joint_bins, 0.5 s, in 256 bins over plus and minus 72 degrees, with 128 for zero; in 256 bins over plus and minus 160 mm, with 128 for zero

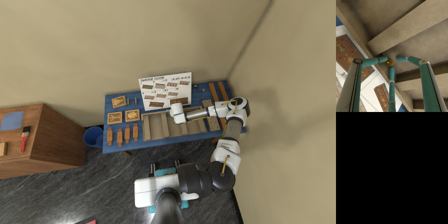R joints 82 40 -122 115 46 -60 -27, 539 -127 31, 29 1 -96, -49 86 -14, 33, tips 0 -23 199, 20 12 199, -20 11 199. Torso joints 452. Base. Camera 41 -16 1155, 43 -5 -90, -13 -99 0

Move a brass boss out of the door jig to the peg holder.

128 128 128 128 128 128 128 36 128 132 128 126 127 128 130 126 128 128 128 128 128
